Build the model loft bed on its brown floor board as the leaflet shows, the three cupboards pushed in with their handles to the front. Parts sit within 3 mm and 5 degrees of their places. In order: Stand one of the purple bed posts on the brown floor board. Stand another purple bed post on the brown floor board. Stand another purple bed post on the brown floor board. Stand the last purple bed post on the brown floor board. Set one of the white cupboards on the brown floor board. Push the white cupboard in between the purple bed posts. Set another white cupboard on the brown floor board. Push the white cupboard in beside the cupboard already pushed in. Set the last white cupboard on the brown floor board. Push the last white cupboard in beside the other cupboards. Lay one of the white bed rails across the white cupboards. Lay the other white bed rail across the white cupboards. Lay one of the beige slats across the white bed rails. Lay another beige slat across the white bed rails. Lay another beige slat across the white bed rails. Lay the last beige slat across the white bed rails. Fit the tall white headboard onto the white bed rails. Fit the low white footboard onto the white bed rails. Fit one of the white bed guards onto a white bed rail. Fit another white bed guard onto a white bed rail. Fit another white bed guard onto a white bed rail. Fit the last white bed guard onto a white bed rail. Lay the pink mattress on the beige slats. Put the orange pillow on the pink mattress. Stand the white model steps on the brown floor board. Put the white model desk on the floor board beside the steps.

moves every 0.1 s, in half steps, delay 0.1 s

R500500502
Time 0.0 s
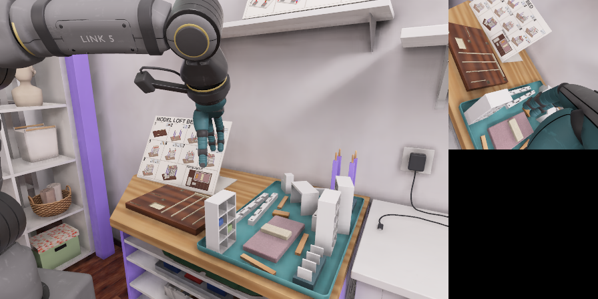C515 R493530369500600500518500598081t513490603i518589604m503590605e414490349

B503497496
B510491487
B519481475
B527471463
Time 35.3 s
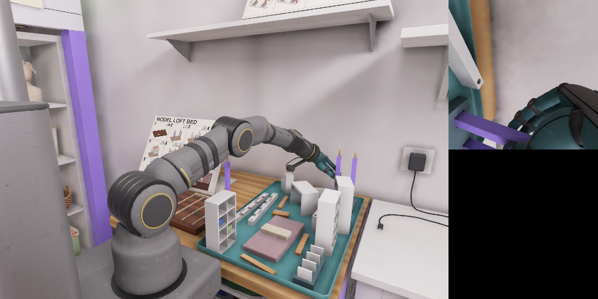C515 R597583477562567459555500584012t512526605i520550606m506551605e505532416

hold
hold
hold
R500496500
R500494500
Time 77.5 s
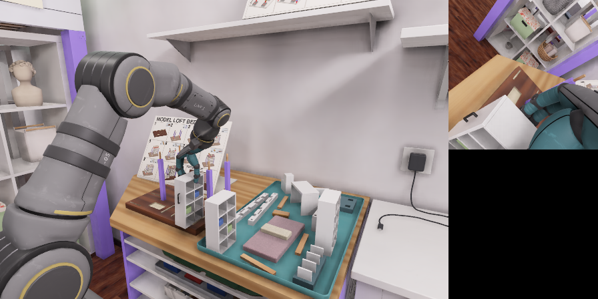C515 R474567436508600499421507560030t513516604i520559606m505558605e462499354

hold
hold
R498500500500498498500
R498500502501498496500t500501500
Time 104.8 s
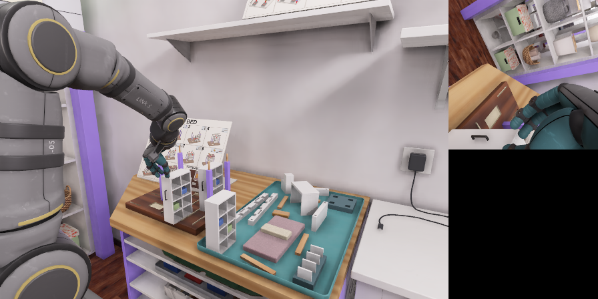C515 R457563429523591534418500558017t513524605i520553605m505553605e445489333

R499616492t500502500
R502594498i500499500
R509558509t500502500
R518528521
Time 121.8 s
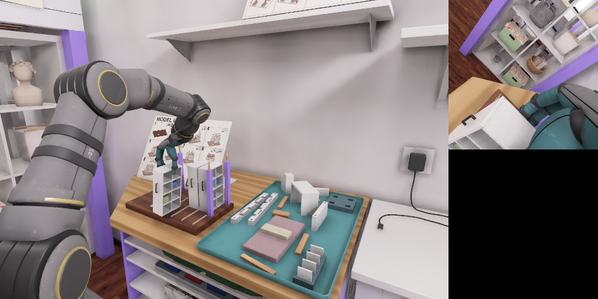C515 R457564449497600503420496560031t513515605i520560606m505559605e448503365

hold
R502504498
R503510495500502500500
R503514495
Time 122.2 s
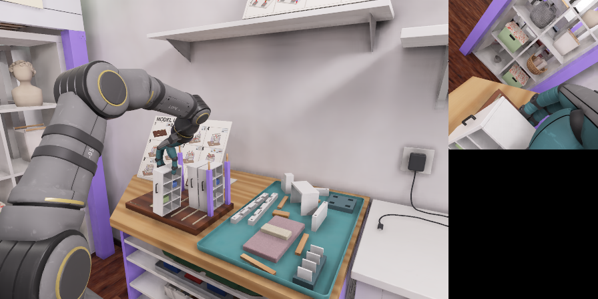C515 R457565449497600504420496560031t513515605i520560606m505559605e448503365

R505510495
R509506494
R511502492
R511500492
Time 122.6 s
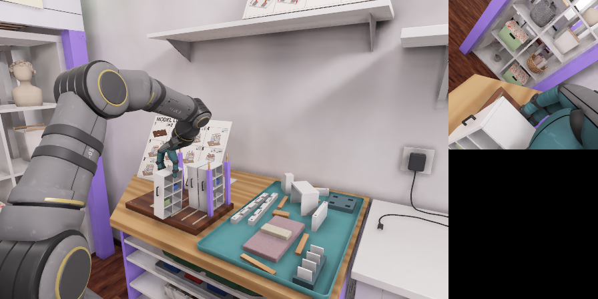C515 R458566448497600504420496560031t513515605i520560606m505559605e449503364

R507498495500500498500
R500500502495500495500
R491500508492500489500
R482502513489500484500
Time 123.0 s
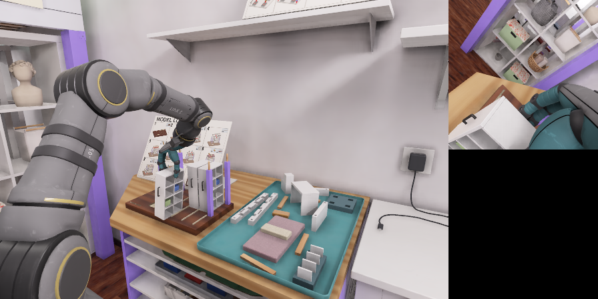C515 R459566447499600502420498560031t513516605i520560606m505559605e449503364

R480502513489500482500t501502499
R485502510492500487500
R493500505
R500498500498500498500
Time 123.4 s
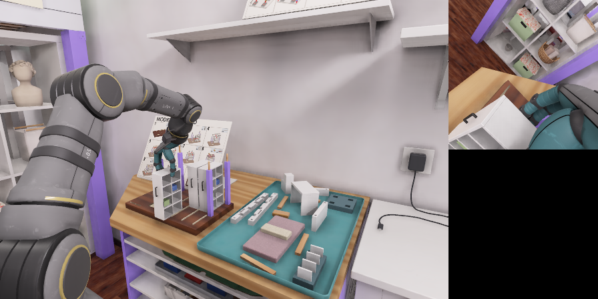C515 R456567449508600496420509560030t513516604i520560606m505559605e446504366

Rt500501500
R502498500
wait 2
R500500500502500498500
R498502500501498496500t500501500
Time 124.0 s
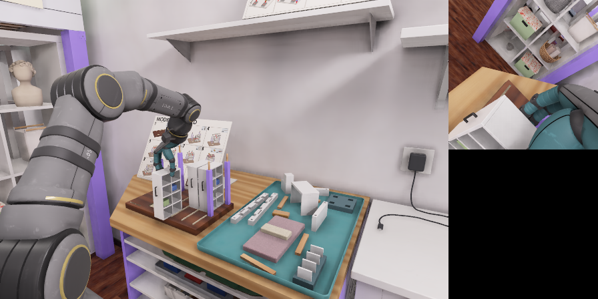C515 R456567449509600496421509560030t513516604i520560606m505559605e445504367

R498502500501498496500i500499500
Rt500499500i500501500m500501500
Rt500498500i500502500m500502500
Rt500497500i500503500m500503500
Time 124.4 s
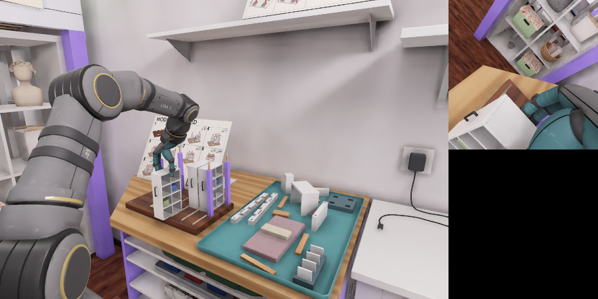C515 R455567450511599497420511559031t513516604i520560606m505559605e445504367

Rt500497500i500503500m500503500
Rt500494500i500507500m500507500
Rt500493500i500509500m500509501
Rt500495500
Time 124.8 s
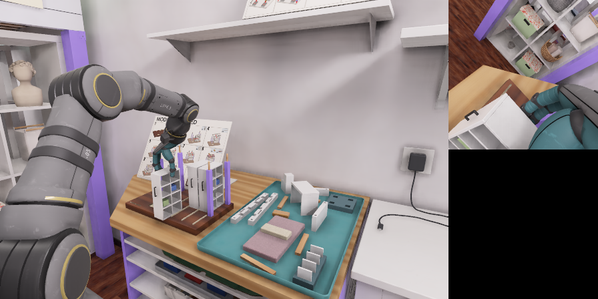C515 R455567450511599497420511559041t513511604i520565606m505565605e445504367

Rt500498500m500504500
hold
Rm500501500
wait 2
R500476498t500503500i500498500m500497500
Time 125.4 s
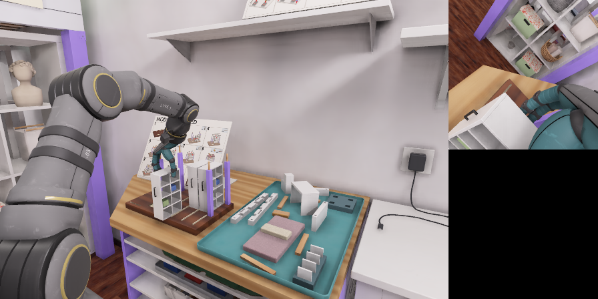C515 R455567450511599497420511559050t513508604i520571606m505571605e445504367

R499452496504500497500t500509500i500493500m500491500
R496428488513498494500t500512500i500489500m500488500
R490420477523498490500t500511500i500488500m500488500
R484438462532496487500t500510500i500487500m500489500
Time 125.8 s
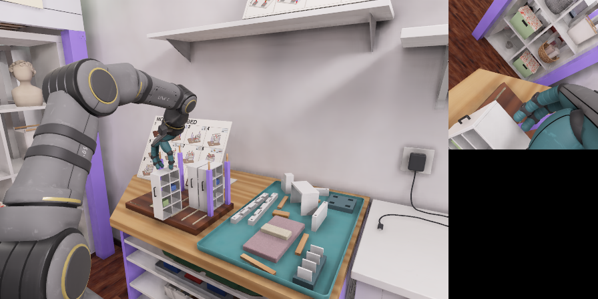C515 R455558448514599503420509559029t513518605i521561606m505559606e444500361

R477468447538494486500t500508500i499493500m500494500
R471512434540494485500t500503500i499495500m500496500
R468548428538494486500t500503500
R469582434530496487500t500500499i500498499m500498499
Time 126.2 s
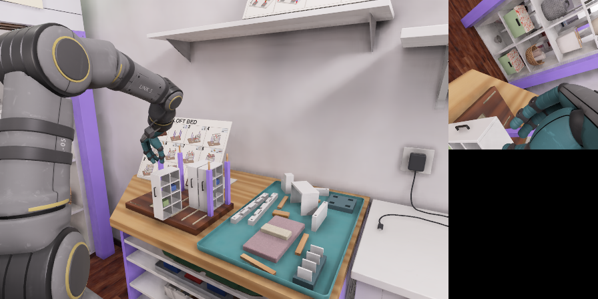C515 R450556439521594526419502558016t513525605i520553606m505553606e443491342

R475604447523496490500t500502500m500499500
R486618466
R497620482i500501500
R503610493
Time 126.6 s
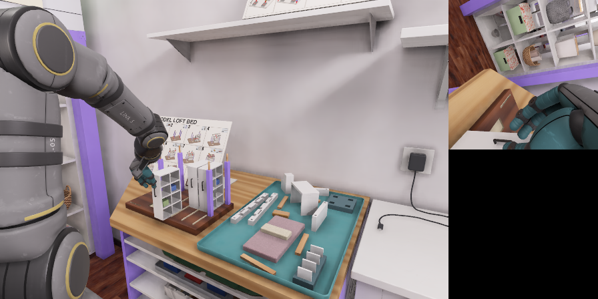C515 R447572433525590536418500557013t513526605i520551605m505552606e443489337

R504590499
R510556511e494516548
R518526521
R526506536
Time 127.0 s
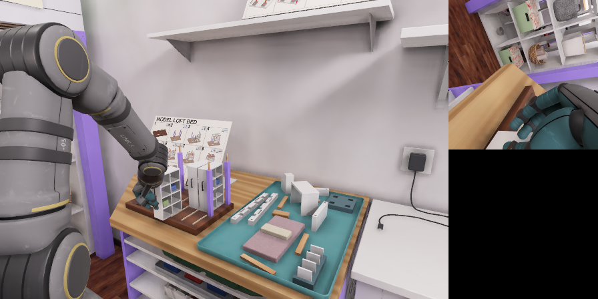C515 R448587434525590536418500557013t513527605i520552605m505552606e442493348

R532500546
R537500553
R542500556
R544498560m500501500
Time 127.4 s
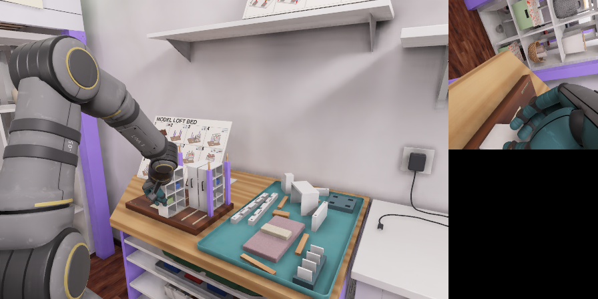C515 R454587442525590535418500557013t513527605i520552605m505552606e443496355

R544498560
R544498560
R544500558
R539500550
